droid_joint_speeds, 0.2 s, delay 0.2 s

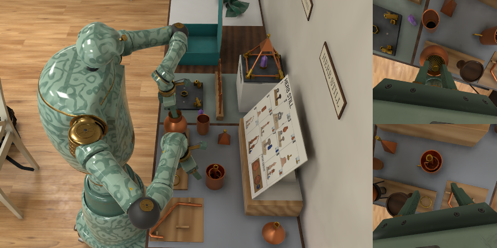R joints 85 53 -94 133 -147 88 34, 405 -162 163, 33 16 -93, 42 -91 -1, 78. L joints 87 33 -89 138 -148 120 69, 321 107 193, 18 2 -98, 9 -100 -1, 30. Torso joints 367. Base. Camera 402 -1010 1400, -2 65 -76, 100 2 -1

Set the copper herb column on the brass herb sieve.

[0.00, -0.20, 0.00, -0.05, -0.06, 0.09, 0.10, 0.30, 0.16, 0.18, 0.17, 0.00, 0.25, 0.04, -0.20, 0.72, 0.000, 0.000, 0.000, 0.00]
